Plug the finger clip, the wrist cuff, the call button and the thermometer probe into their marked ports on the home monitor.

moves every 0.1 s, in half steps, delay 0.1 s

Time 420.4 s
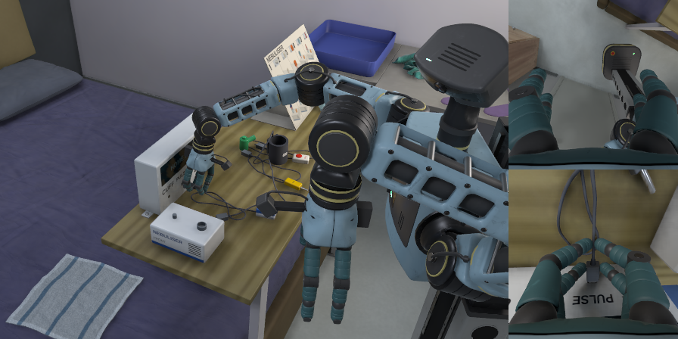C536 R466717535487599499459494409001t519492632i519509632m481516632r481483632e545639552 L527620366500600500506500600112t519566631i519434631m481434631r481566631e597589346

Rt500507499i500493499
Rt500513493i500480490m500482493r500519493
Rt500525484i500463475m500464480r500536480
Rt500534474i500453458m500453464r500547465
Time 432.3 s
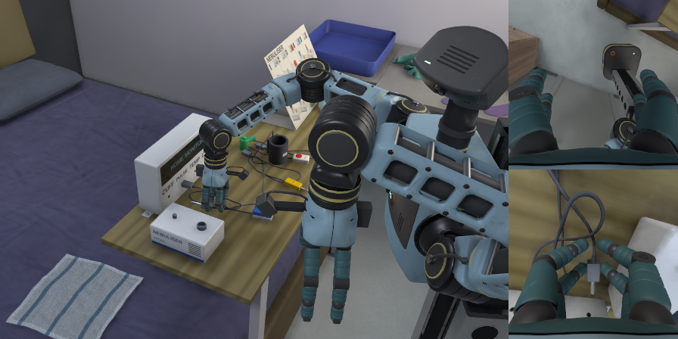C536 R480717515500600493477493403010t518487631i519513631m481516632r481485632e544637552 L527620366500600500506500600112t519566631i519434631m481434631r481566631e596590346

R475494498496528501500m500489496r500510496
R468494497498526500500
R460496497498522500500m500489496r500511496
R452496497498518500500m500488495
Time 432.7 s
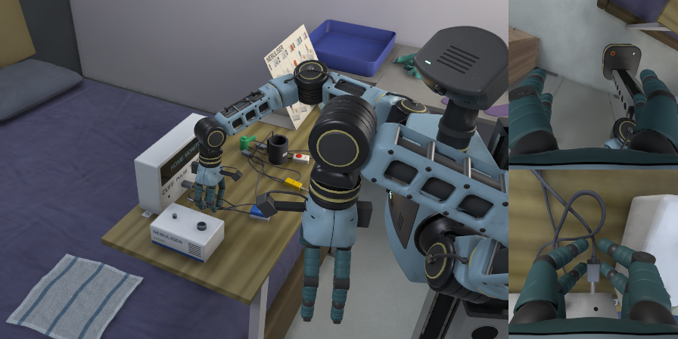C536 R475716515499600491463492407010t518487631i519513631m481516632r481485632e542638549 L527620366500600500506500600112t519566631i519434631m481434631r481566631e596590346

R456498498r500512496
R471498499m500487495
hold
R498500500500502502500m500487495r500513495
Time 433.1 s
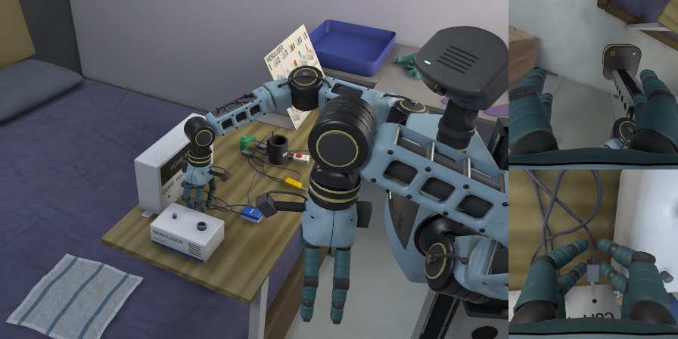C536 R469716514499600491457491410010t518487631i519513631m481515631r481484632e539639545 L526620366500600500506500600112t519566631i519434631m481434631r481566631e597590346

hold
Rm500486495r500514494
hold
R495500503500498500500r500515494
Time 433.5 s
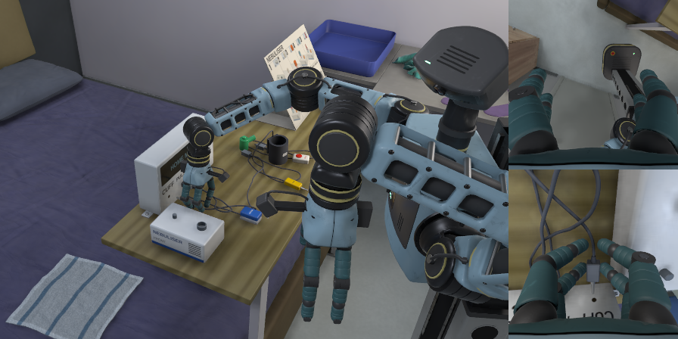C536 R469716514498600491457491410010t518487631i519513631m481515632r481485632e539639545 L527620366500600500506500600112t519566631i519434631m481434631r481566631e597590346

R483500508500496498500m500485494
R474502512500494498500m500484494r500515494
R473500515
R476502512500496498500r500516494
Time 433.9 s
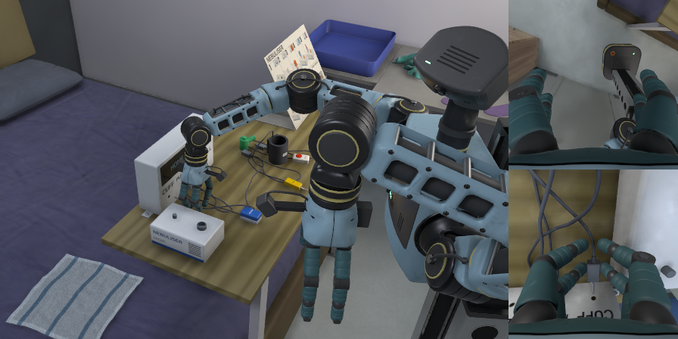C536 R466716516500600491458491409010t518487631i519513631m481515632r481485632e537641541 L527620366500600500506500600112t519566631i519434631m481434631r481566631e597590346

R480500511m500483493
R485500508
Rm500482493r500517493
hold
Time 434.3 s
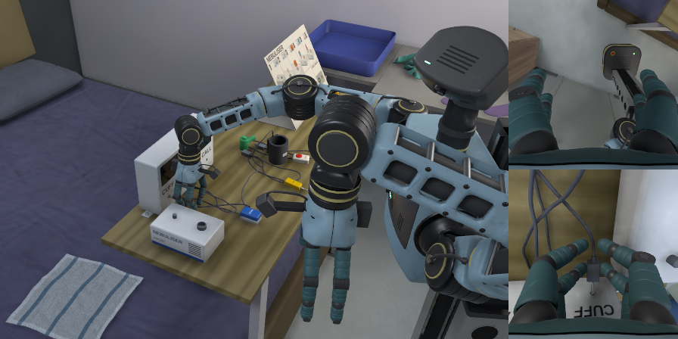C536 R463716517501600490460491409010t518487631i519513631m481515632r481485632e536643538 L527620366500600500506500600112t519566631i519434631m481434631r481566631e597590346

Rr500518493
hold
Rm500481492r500518492
Rr500519492
hold
R502498501501500504500
R500498502501500506500m500480492r500520491e503488505
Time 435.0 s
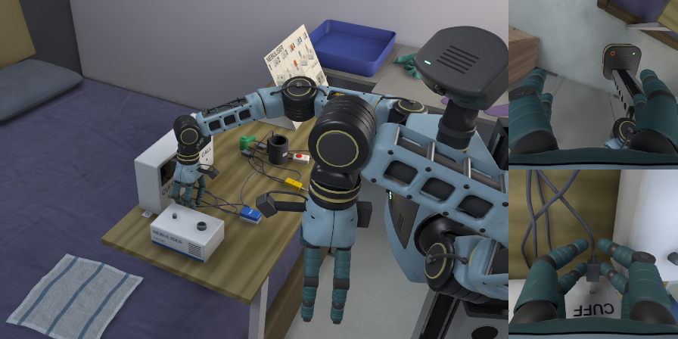C536 R462716517500600490460491409010t518487631i519513631m481515632r481485632e535643538 L527620366500600500506500600112t519566631i519434631m481434631r481566631e597590346

R500498502502500510500
R500500502505502511500
R500500502505502511500m500479491r500521491
R499500502505502511500
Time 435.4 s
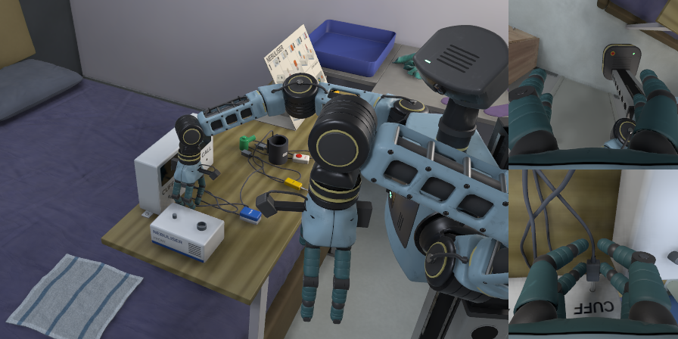C536 R462716518496600492460491409010t518487631i519513631m481515632r481485632e536641540 L527620366500600500506500600112t519566631i519434631m481434631r481566631e597589346

R497498503505502511500r500522490
R499500502505500513500
R497500503505500513500m500478490
R493500506505500511500
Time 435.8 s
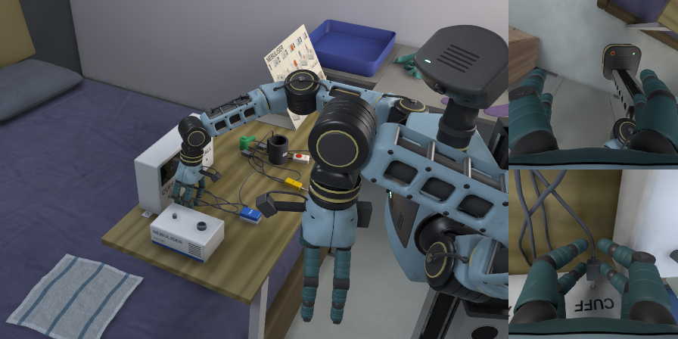C536 R461717518490599495460491409010t518487631i519513631m481515632r481485632e538640542 L527620366500600500506500600112t519566631i519434631m481434631r481566631e597589346

R484500510505502511500r500523489
R476500512504502509500
R476500512504502509500m500477489
Rr500524489
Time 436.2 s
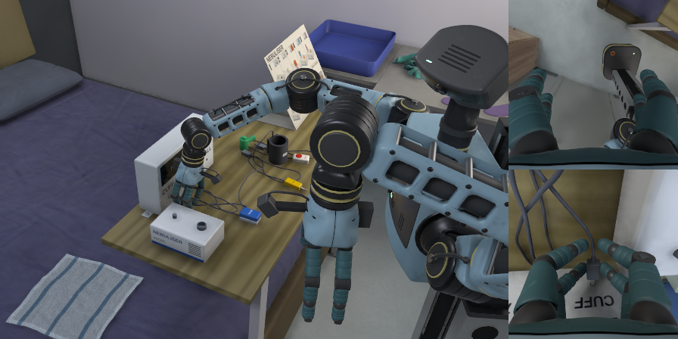C536 R459717519485599497459491409010t518487631i519513631m481515632r481485632e537640542 L527620366500600500506500600112t519566631i519434631m481434631r481566631e597589346

hold
R492498508500500502500i500501501
Rr500525488
Rm500476488
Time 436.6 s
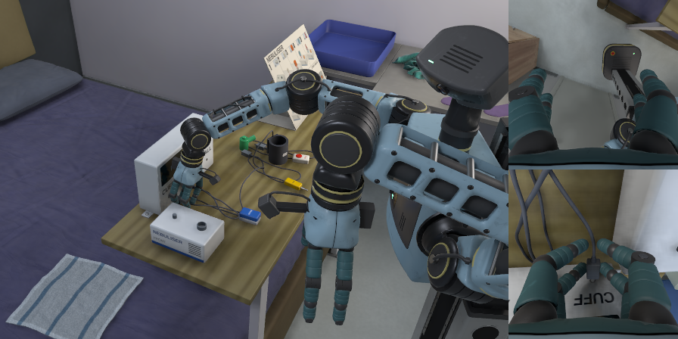C536 R459717519483599498459491409010t518487631i519513631m481515632r481485632e537640541 L527620366500600500506500600112t519566631i519434631m481434631r481566631e596589346

hold
Rt500502500i500497500m500480491r500520491
Rt500505500i500494500m500493498r500507498
Rm500497499r500503499
Rt500505500i500494500m500498499r500502499
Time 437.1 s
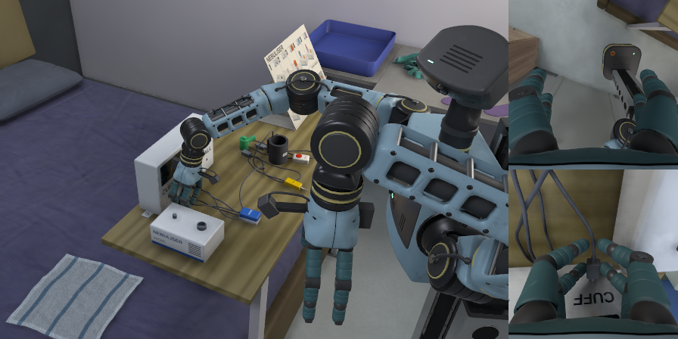C536 R458717519484599498460491409004t518490631i519510631m481515632r481484632e537640541 L527620366500600500506500600112t519566631i519434631m481434631r481566631e596589346

Rt500505500i500494500
Rt500505500i500493499
Rt500506500i500492499m500498499r500502499
Rt500504498i500493497m500494498r500506498
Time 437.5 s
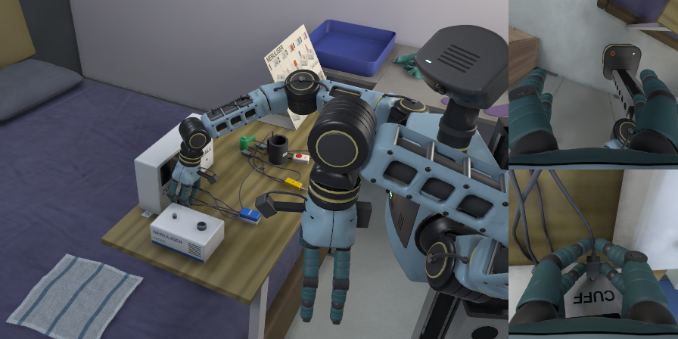C536 R458717520483599498460491409000t518492632i519508633m481516632r481483632e537640542 L527620366500600500506500600112t519566631i519434631m481434631r481566631e596589346

R499500502t500517490i500474484m500474488r500525488
Rt500528481i500459468m500459474r500540474
Rt500533476i500455458m500454464r500546464
Ri500456460r500545465
hold
R497500503t500531478
R491500506
R487500507
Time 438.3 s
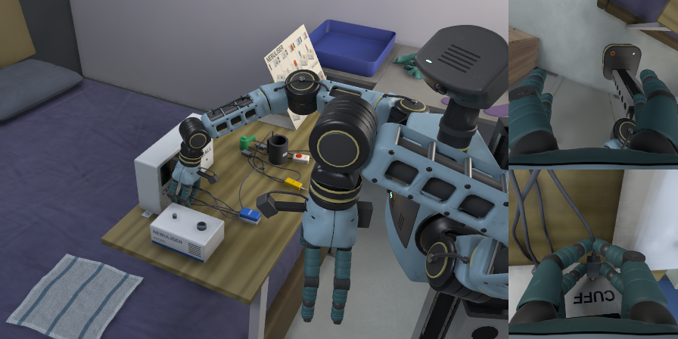C536 R457717520483599498460491409000t519495631i519504631m481514631r481486631e537640541 L527620366500600500506500600112t519566631i519434631m481434631r481566631e596589346

R484500510
R481500513
R477502514 L497500503
R477502514
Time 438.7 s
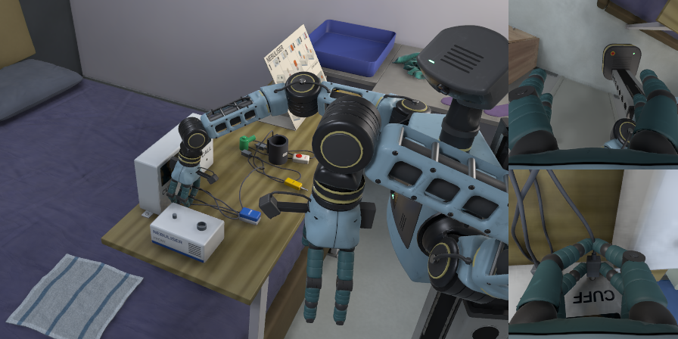C536 R457717520484599498460491409000t519495631i519504631m481514631r481486631e536642539 L528620365500600500506500600112t519566631i519434631m481434631r481566631e596589346

hold
hold
hold
hold
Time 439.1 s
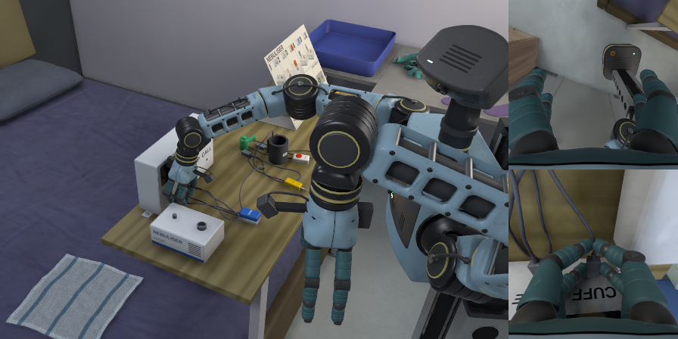C536 R455717521484599498460491409000t519495631i519504631m481514631r481486631e536642538 L527620366500600500506500600112t519566631i519434631m481434631r481566631e596589346

hold
R497500503t499528480i500460464m500457468r500543468
R499498502t500514491i500477483m500472484r500528484
Rt500494499i500504497m500496497r500505497
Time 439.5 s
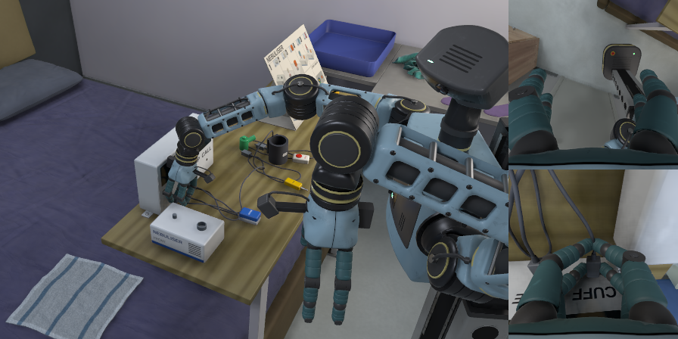C536 R455717521483599498460491409000t519494631i519504631m481514631r481485631e536642538 L527620366500600500506500600112t519566631i519434631m481434631r481566631e596589346

Rt500485501i500516500m500507500r500494500
Rt500483501i500518500m500507500r500493500
R500498502t500488501i500518501m500507500r500493500
R504498499t500496500i500512501m500503500r500496500
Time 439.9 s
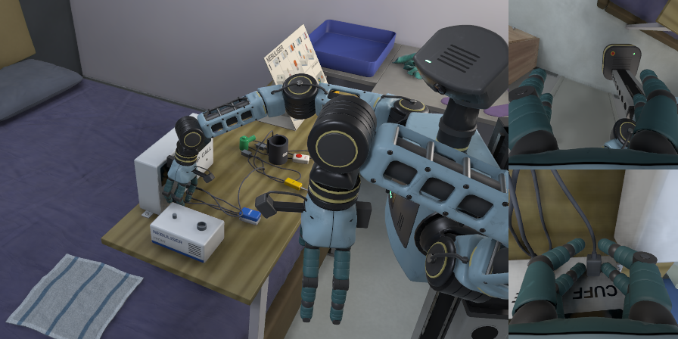C536 R454717521483599498459491409018t519480631i519515630m481520631r481480631e536642539 L526620366500600500506500600112t519566631i519434631m481434631r481566631e596589346

R503498497i500511501r500499500
R503496495i500510501r500501500
R503496495i500510501
Ri500510502m500499500
R503496495i500510502
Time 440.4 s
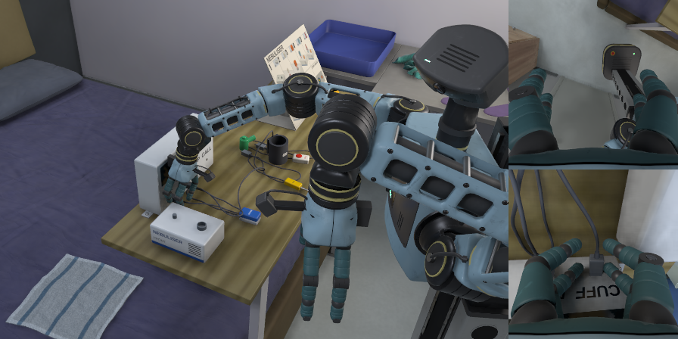C536 R455717522483599498460491409025t519478631i519520630m481522631r481479631e536642540 L527620366500600500506500600112t519566631i519434631m481434631r481566631e597589346

hold
Ri500509502
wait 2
R513498486500502498500
R525500477499502494500
R536502471498504492500
R539504468498504490500
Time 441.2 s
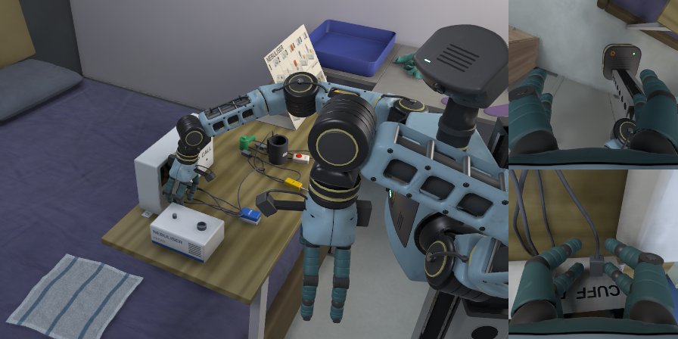C536 R456717521484599497459491409027t519478631i519521631m481522631r481479631e537641541 L527620366500600500506500600112t519566631i519434631m481434631r481566631e597589346

R531504474m500498499
Rm500498500
R511502485m500499500
R507502486i500510502
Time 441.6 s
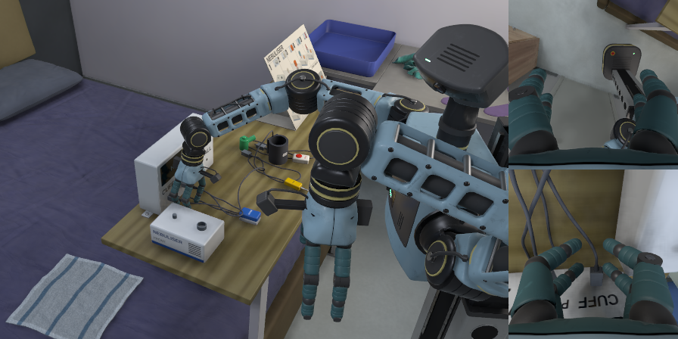C536 R460717519487599496457491410025t519478631i519520631m481520631r481479631e538640543 L527620367500600500506500600112t519566631i519434631m481434631r481566631e597589346

Rm500501500
hold
Rt500506500i500501501m500495500r500504500
Rt500510500i500497500m500495500
Rt500505500i500496500m500495500r500504500
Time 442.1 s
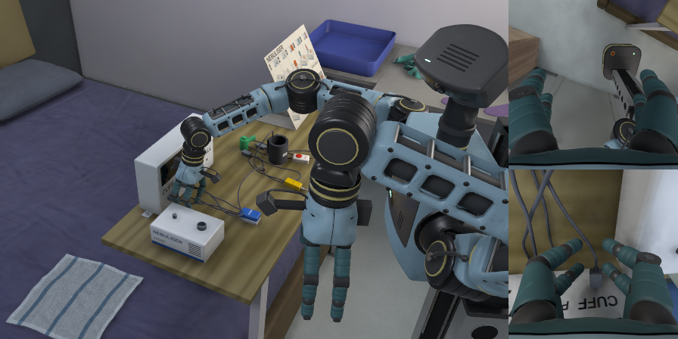C536 R461717518488599496457491410017t519483631i519516631m481518631r481481631e538640543 L527620366500600500506500600112t519566631i519434631m481434631r481566631e597589346

Rt500505500i500496500m500495500r500504500
Ri500498501m500495500r500504500
Rr500504500
Rt500502499i500499500m500497499r500502499
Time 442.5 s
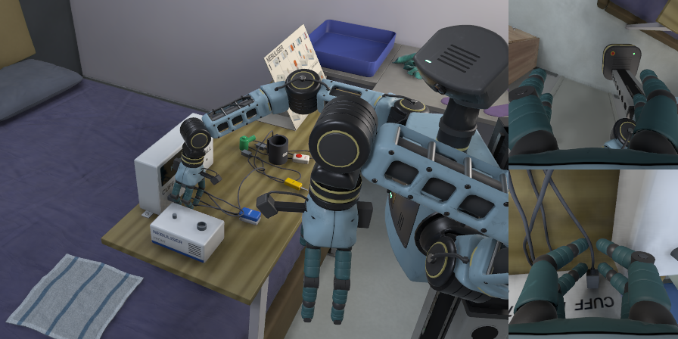C536 R461717518488599496457491410007t519488631i519511630m481513631r481485631e538640542 L527620366500600500506500600112t519566631i519434631m481434631r481566631e597589346

Rt500507497i500491496m500490496r500510496
Rt499500500i500501501m500500501r500502500
Rm500502501
R501498498t500500501i500500501m500499500r500500501
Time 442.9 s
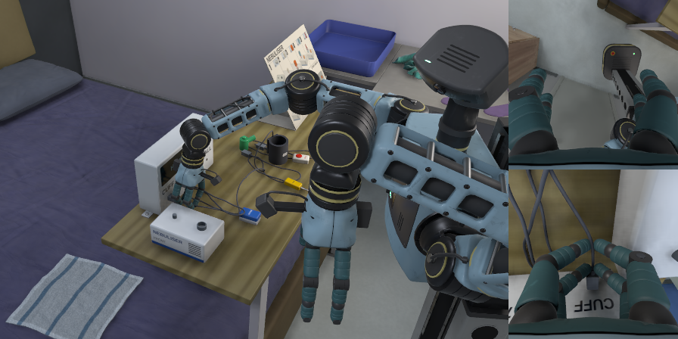C536 R461717518488599497457492410004t518489631i519509630m481510631r481489630e538640542 L527620366500600500506500600112t519566631i519434631m481434631r481566631e597589346

Rt500505498i500493497m500493497r500506498
R500500498t500499500i500503500m500501500r500500501
R496500501i500505501r500499501
R491500504t500497501i500506502m500505502
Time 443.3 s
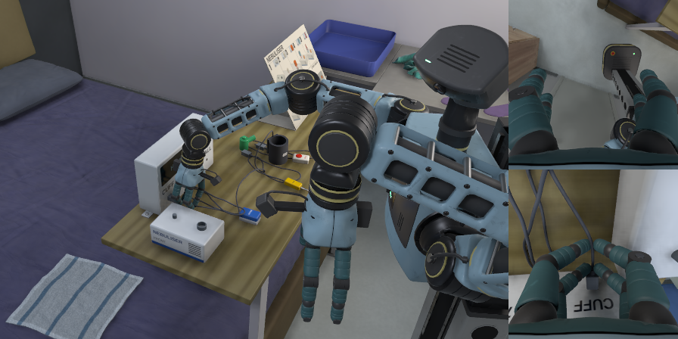C536 R461717517488599497457492410003t518489631i519508630m481509630r481489631e537640542 L527620366500600500506500600112t519566631i519434631m481434631r481566631e597589346

R487500507i500506502m500503501
R483500508i500506502
Rt500501500i500506502
hold
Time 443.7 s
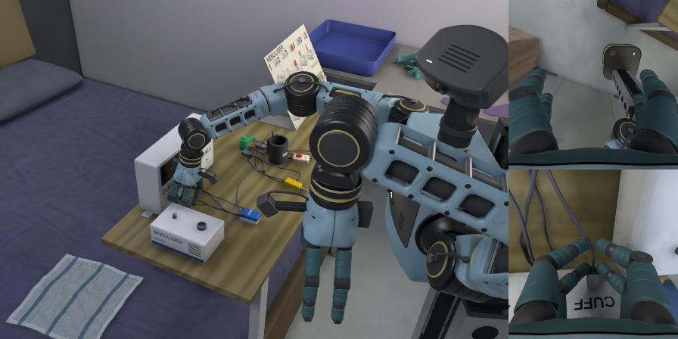C536 R460717518488599496457492410006t518488631i519510630m481512631r481488631e537641541 L527620366500600500506500600112t519566631i519434631m481434631r481566631e596589346

Ri500506502
Rm500499500
hold
Ri500506502
R492498502t500495500i500512501m500505500r500495500
R502494500i500513501m500506500r500494500
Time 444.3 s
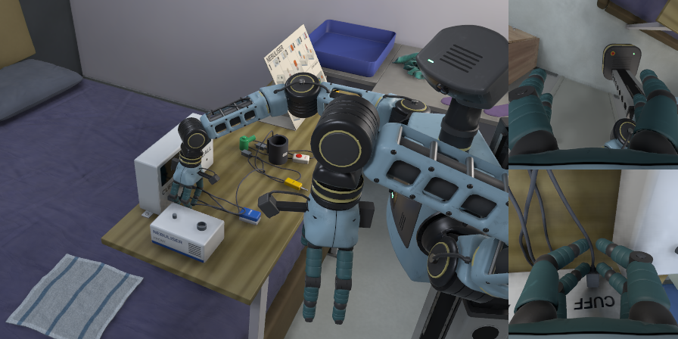C536 R460717518488599496457492410007t518488631i519511631m481512631r481488631e537642540 L527620366500600500506500600112t519566631i519434631m481434631r481566631e596589346

R510486498i500514501m500507500r500494500e507478511
R516464498t500498500i500514501r500494500
R524442505i500512501m500501500r500495500
R537434526501500496500m500499500r500499500
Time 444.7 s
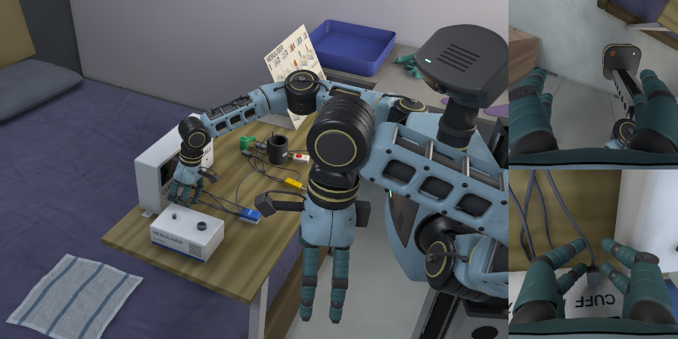C536 R460715518488599496457491410021t518483631i519521631m481518631r481482631e538638543 L526620366500600500506500600112t519566631i519434631m481434631r481566631e596589346

R549442556502500491500i500499500r500502500
R560460584503500489500i500493500
R567474605503500487500i500492499
R574482616504500485500e558486562
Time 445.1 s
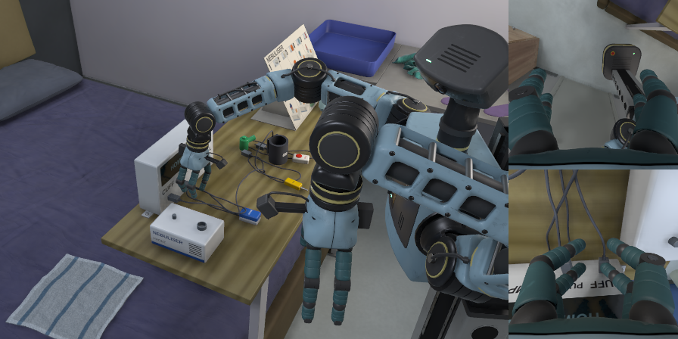C536 R466707524490599497457493410024t518483631i519523632m481517631r481482631e542634549 L527620366500600500506500600112t519566631i519434631m481434631r481566631e597589346

R577486621504500485500e562488559
R579490621i500498500e564494559
R581494622504500491500e568498558
R579500623
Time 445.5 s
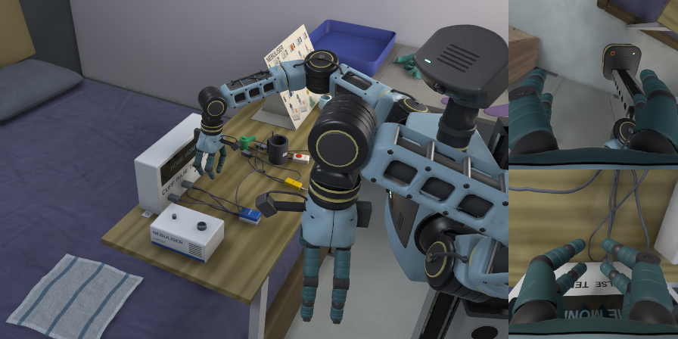C536 R478704544497600500457498410018t518483631i519518631m481517631r481483631e554632561 L527620366500600500506500600112t519566631i519434631m481434631r481566631e597589346

R577506623501500496500
R577508621
R574508618
R564508602
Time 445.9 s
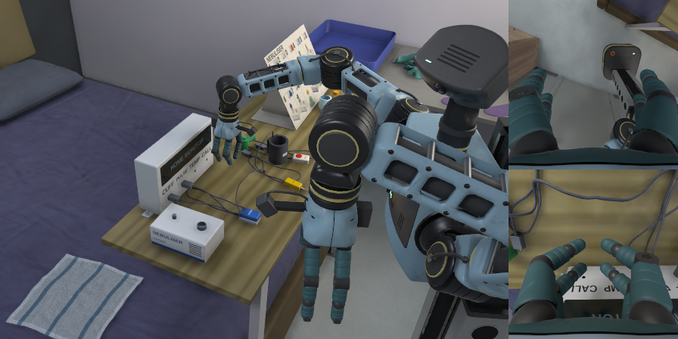C536 R489705563499600500457500410018t518483631i519517631m481517631r481483631e566634569 L527620366500600500506500600112t519566631i519434631m481434631r481566631e596589346

R552506580
R533504552
R519500526
hold
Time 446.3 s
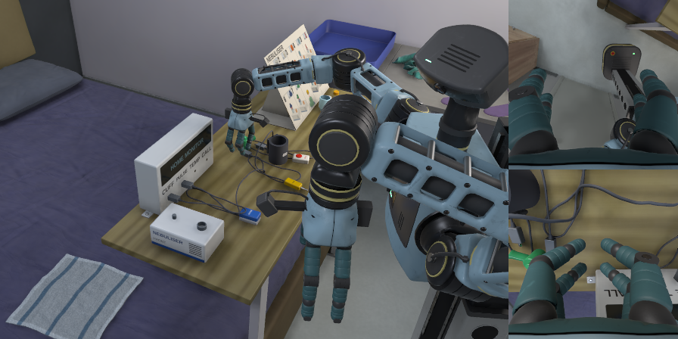C536 R497706576499600500457500410018t518483631i519517631m481517631r481483631e573636572 L527620366500600500506500600112t519566631i519434631m481434631r481566631e596589346

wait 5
R501498498
hold
hold
R504500509497508497500t500494500i500506500m500506500r500494500
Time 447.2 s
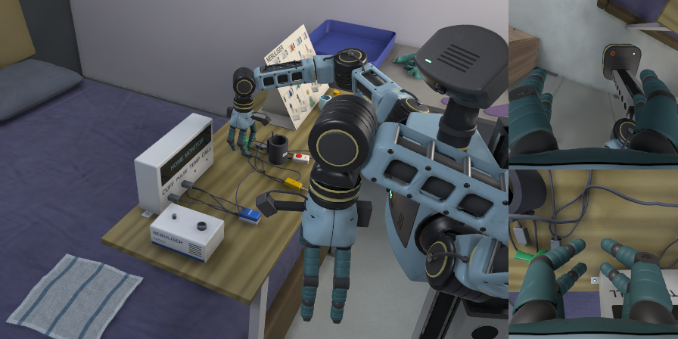C536 R497706576500600500457500410018t518483631i519517631m481517631r481483631e573636572 L527620366500600500506500600112t519566631i519434631m481434631r481566631e596589346

R509502520494516491500
R514504532490524486500
R518506539487528482500
R519508545485532481500
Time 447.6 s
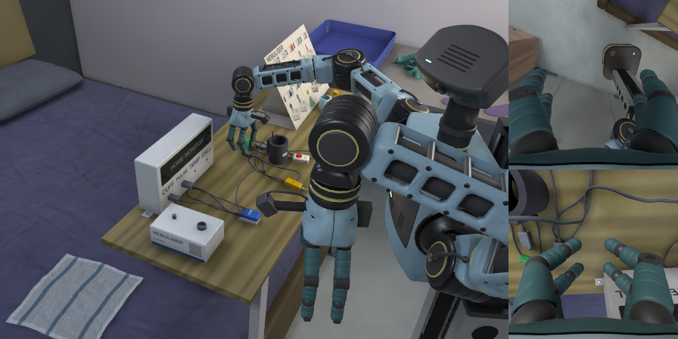C536 R498707579504600497450499414029t518477631i519522631m481523631r481478631e570637571 L527620366500600500506500600112t519566631i519434631m481434631r481566631e596589346

R520508547485534481500
R519510543485534481500
R518512539487532481500
R521520534490526486500
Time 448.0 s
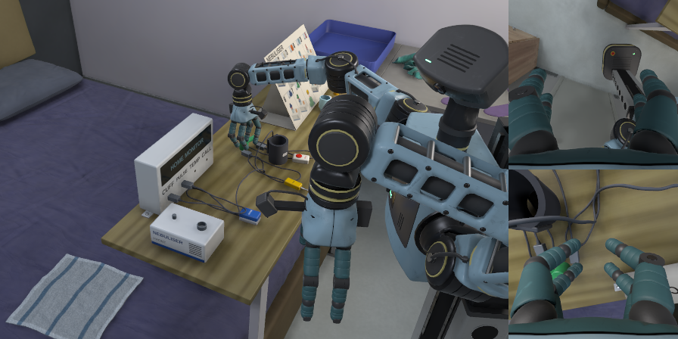C536 R501708586513598487435499424030t518477631i519523631m481523631r481477631e564639569 L527620366500600500506500600112t519566631i519434631m481434631r481566631e596589346

R526530531493518489500
R528542524497512495500e491518496
R529546516e498512500
R523536509e505508503
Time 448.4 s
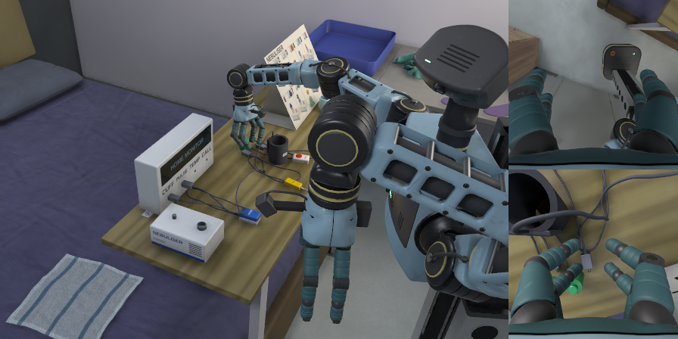C536 R505713591517597481428500431030t518477631i519523631m481523631r481477631e562642567 L527620366500600500506500600112t519566631i519434631m481434631r481566631e597589346

hold
hold
hold
hold
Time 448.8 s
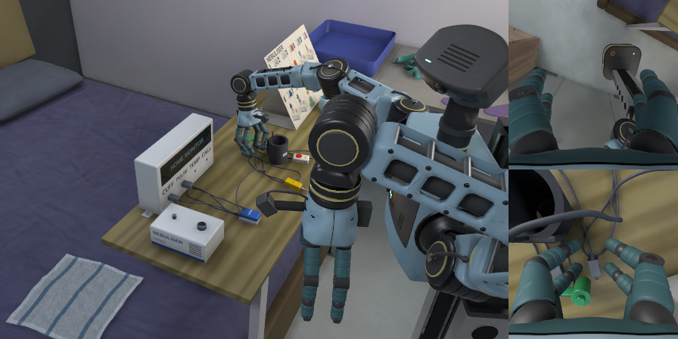C536 R507717592517597481427500432030t518477631i519523631m481523631r481477631e562642568 L527620366500600500506500600112t519566631i519434631m481434631r481566631e596589346

R498516500
R496532501500498500500
R496544501
R498540500
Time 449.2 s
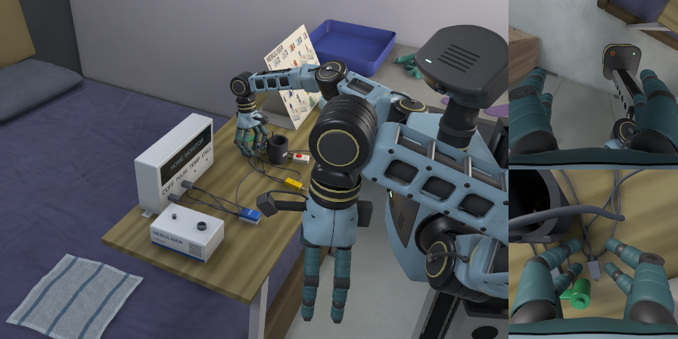C536 R506721592518597481427500431030t518477631i519523631m481523631r481477631e560645566 L527620366500600500506500600112t519566631i519434631m481434631r481566631e596589346

R500528500
hold
hold
R501500498
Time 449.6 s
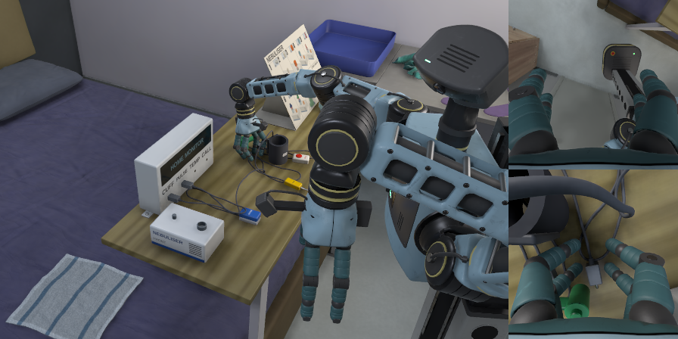C536 R506724592518597481428500431030t518477631i519523631m481523631r481477631e559647565 L527620366500600500506500600112t519566631i519434631m481434631r481566631e596589346

hold
hold
Rt500505500i500495500m500495500r500505500
hold
Rt500505500i500495500m500495500
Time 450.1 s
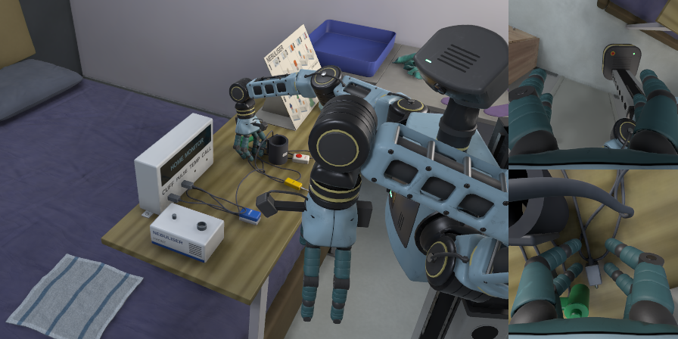C536 R506724592518597481428500431023t518480631i519520631m481521631r481479631e559647565 L527620366500600500506500600112t519566631i519434631m481434631r481566631e596589346

Rt500505500i500495500m500495500r500505500
Rt500505500i500495500m500495500r500505500
Rt500505500i500495500m500495500r500505500
Rt500505500i500495500m500498500r500502500
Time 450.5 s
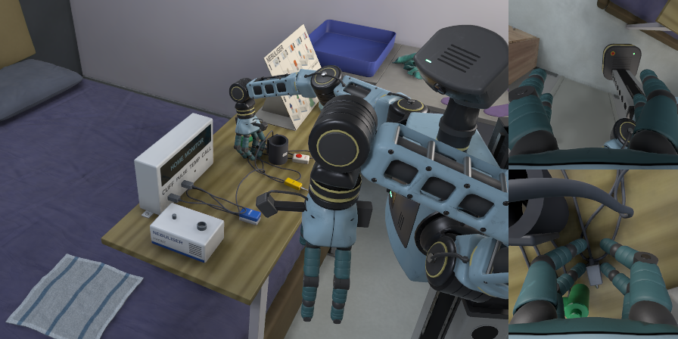C536 R506724592518597481428500431014t518486631i519515631m481517631r481483631e559647565 L527620366500600500506500600112t519566631i519434631m481434631r481566631e596589346

Rt500505500i500495500m500500499r500500499
Rt500505500i500495500
Rt500505500i500495500
Rt500505500i500495500
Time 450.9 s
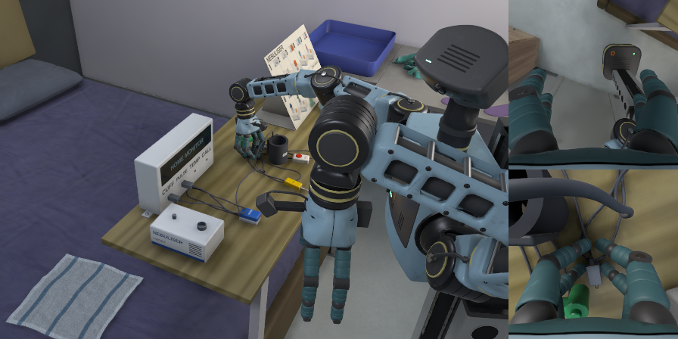C536 R506724592518597481428500431001t518492631i519509631m481517631r481482631e559647565 L527620366500600500506500600112t519566631i519434631m481434631r481566631e596589346

Rt500502500i500497500
Rt500507496i500489494m500488496r500512496
Rt500517490i500474483m500473487r500527487
Rt500520487i500469478m500468482r500532482
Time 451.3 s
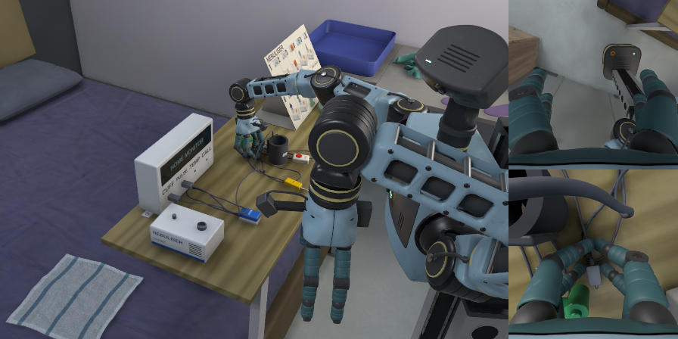C536 R506724592518597481428500431000t518495630i519506630m481515630r481484630e559647565 L527620366500600500506500600112t519566631i519434631m481434631r481566631e596589346

Rt500513492i500478487m500477489r500523489
Rt500506496i500488493m500487495r500513495
Rt500499500i500499499m500497499r500503499
Rt500498500i500500499m500498499r500502499
Ri500500499r500503499
Rm500497499
Rt500506497i500492495m500489496r500511496
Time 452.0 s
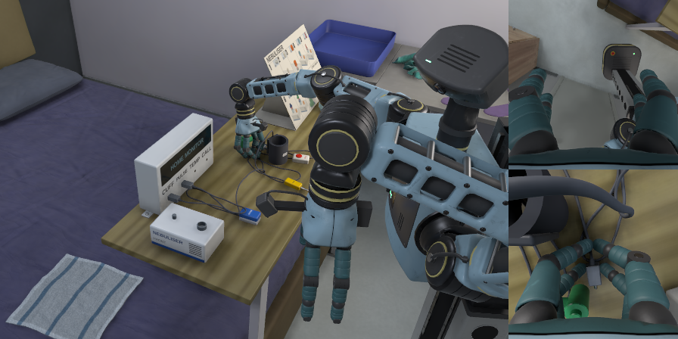C536 R506724592518597481428500431000t518493630i519507630m481516630r481483630e559647565 L527620366500600500506500600112t519566631i519434631m481434631r481566631e596589346

Rt500517490i500475483m500472485r500529485
Rt500520487i500470479m500466480r500534480
Rt500513493i500479488m500475488r500525488
Rt500506497i500489494m500484493r500516493
